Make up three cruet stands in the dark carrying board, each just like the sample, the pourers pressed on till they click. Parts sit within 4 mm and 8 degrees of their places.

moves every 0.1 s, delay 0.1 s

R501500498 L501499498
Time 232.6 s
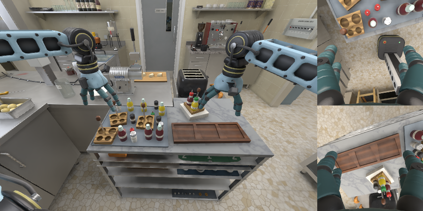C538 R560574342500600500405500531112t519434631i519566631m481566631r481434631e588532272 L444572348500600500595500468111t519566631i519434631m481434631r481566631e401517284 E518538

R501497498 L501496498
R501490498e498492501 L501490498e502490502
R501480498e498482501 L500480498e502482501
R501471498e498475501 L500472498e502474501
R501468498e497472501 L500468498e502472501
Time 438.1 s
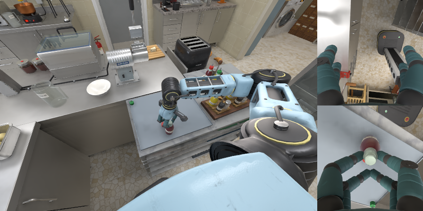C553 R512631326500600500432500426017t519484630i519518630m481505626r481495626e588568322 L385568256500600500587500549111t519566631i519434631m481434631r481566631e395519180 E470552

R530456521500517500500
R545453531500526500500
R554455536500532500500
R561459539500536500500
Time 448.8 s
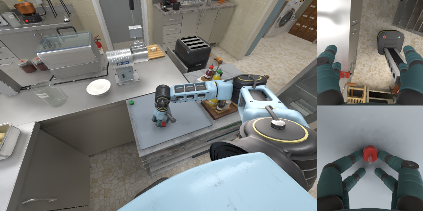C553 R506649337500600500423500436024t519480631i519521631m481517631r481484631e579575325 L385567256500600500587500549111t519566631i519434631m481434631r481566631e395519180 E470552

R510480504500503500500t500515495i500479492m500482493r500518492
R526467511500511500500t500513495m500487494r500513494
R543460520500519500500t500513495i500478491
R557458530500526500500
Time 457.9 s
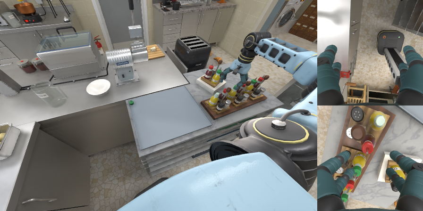C553 R601610377500600500426500567068t519458631i519542631m481540631r481461630e608552301 L384567256500600500587500549111t519566631i519434631m481434631r481566631e395519180 E470552

R429469504503489498500
R420485504504484497500m500501500
R415500503505481497500
R414508501505480497500
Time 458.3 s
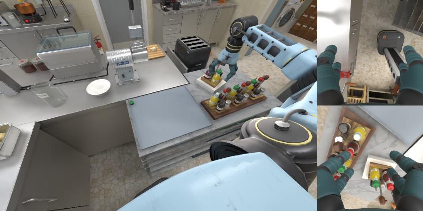C553 R579600379503600504418500558067t519458631i519542631m481541631r481459630e606553305 L384567256500600500587500549111t519566631i519434631m481434631r481566631e395519180 E470552

R415515499505480498500
R416519498505480498500e472517528
R417522497505480499500e469515528
R417523496506479499500e464518528
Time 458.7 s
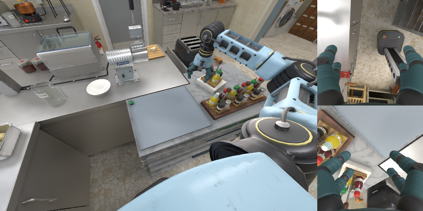C553 R552605380505599510407501538067t519458631i519542631m481541631r481459630e598559314 L385567256500600500587500549111t519566631i519434631m481434631r481566631e395519180 E470552

R417524495506479499500e462519526
R418525494506479500500
R418526494506480500500
R419525494506480500500
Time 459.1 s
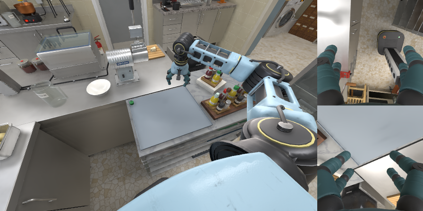C553 R525613379503598517401501515067t519458631i519542631m481541631r481459630e586565323 L385567256500600500587500549111t519566631i519434631m481434631r481566631e395519180 E470552

R419526494506480501500
R419525494506480501500
R419526494507480501500
R420526495507480501500
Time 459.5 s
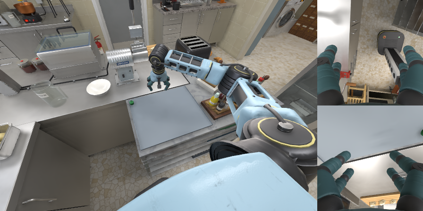C553 R495622378498597524400501490067t519458631i519542631m481541631r481459630e565572331 L385567256500600500587500549111t519566631i519434631m481434631r481566631e395519180 E470552

R419525495507479502500
R421525496506480503500
R427524496506481503500
R437523497505484503500
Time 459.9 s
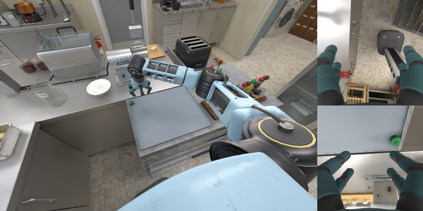C553 R468631377491595529405500468067t519458631i519542631m481541631r481459630e544576331 L385567256500600500587500549111t519566631i519434631m481434631r481566631e396519180 E470552

R456521498504488502500
R474519500
R489513501
R498507501501499501500
